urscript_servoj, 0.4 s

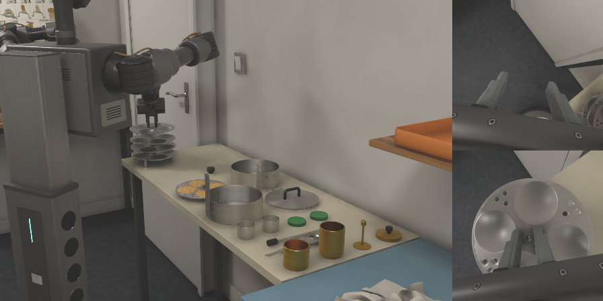R joints 99 6 -106 110 -62 -22 -25, 509 26 961, 37 27 -89, 59 -81 0, 19. L joints 111 58 -98 117 -84 -8 -24, 539 395 1078, 42 6 -91, 14 -99 0, 60. Torso joints 752. Base. Camera -1203 -1270 1455, 84 47 -28, 48 -88 -1
servoj([1.7285, 0.1068, -1.8509, 1.9168, -1.0745, -0.3773, -0.4385]) # right
rq_move(210) # right
servoj([1.9418, 1.0129, -1.7042, 2.0387, -1.4690, -0.1422, -0.4173]) # left
rq_move(116) # left
set_torso([0.752])
set_base([0.000, 0.000, 0.0000])

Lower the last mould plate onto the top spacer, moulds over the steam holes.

servoj([1.7099, 0.1055, -1.8600, 1.9109, -1.0658, -0.3951, -0.4485]) # right
rq_move(255) # right
set_base([0.000, 0.000, -0.0001])
